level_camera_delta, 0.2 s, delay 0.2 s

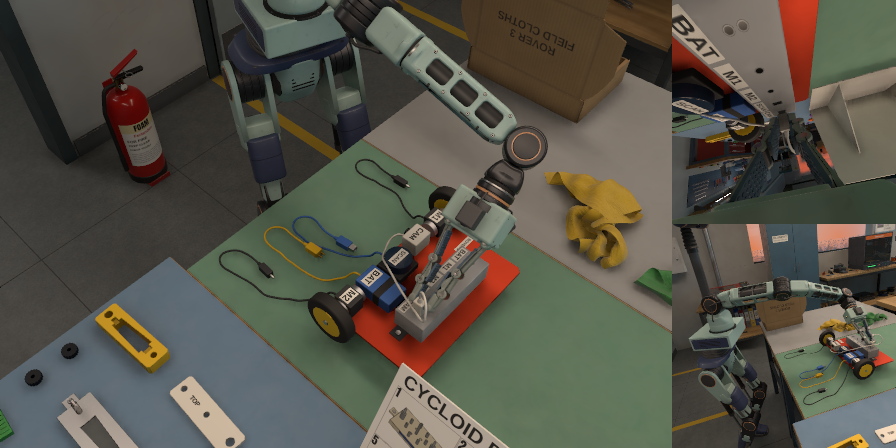R 129 904 602, -55 61 -57, 72 -1 -69, 17. Base. Camera 1029, -2 77 64, 100 2 0

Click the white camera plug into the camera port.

R499521500503500498483 B500500500
